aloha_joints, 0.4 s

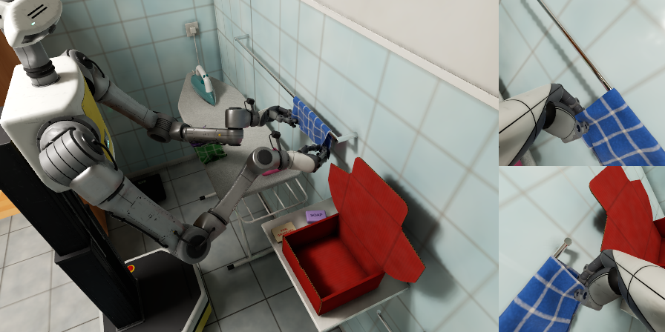R joints 24 20 -26 92 -28 -49 146, 793 -198 260, 84 50 -22, 48 -87 -13, 0, tips 18 45 133, 25 57 134, 6 55 135, -11 53 131. L joints 33 6 -36 80 -32 -44 149, 796 -12 257, 68 -71 -18, -69 -71 18, 0, tips 18 -47 133, 24 -60 134, 7 -59 134, -11 -56 131. Torso joints 898. Base. Camera 283 -881 999, 24 67 -70, 92 -39 -6
[0.568, 0.102, -0.628, 1.400, -0.551, -0.763, 2.595, 0.00, 0.018, -0.047, 0.133, 0.024, -0.060, 0.134, 0.007, -0.059, 0.134, -0.011, -0.056, 0.131, 0.421, 0.344, -0.453, 1.599, -0.488, -0.847, 2.546, 0.00, 0.018, 0.045, 0.133, 0.025, 0.057, 0.134, 0.006, 0.055, 0.135, -0.011, 0.053, 0.131, 0.898, 0.000, 0.000, 0.000]

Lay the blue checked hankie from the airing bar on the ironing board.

[0.563, 0.126, -0.656, 1.483, -0.478, -0.854, 2.551, 0.00, 0.018, -0.055, 0.129, 0.023, -0.054, 0.132, 0.006, -0.057, 0.133, -0.011, -0.056, 0.131, 0.411, 0.381, -0.474, 1.678, -0.410, -0.909, 2.512, 0.00, 0.018, 0.054, 0.129, 0.024, 0.052, 0.132, 0.006, 0.051, 0.133, -0.011, 0.053, 0.132, 0.897, 0.000, 0.000, 0.000]
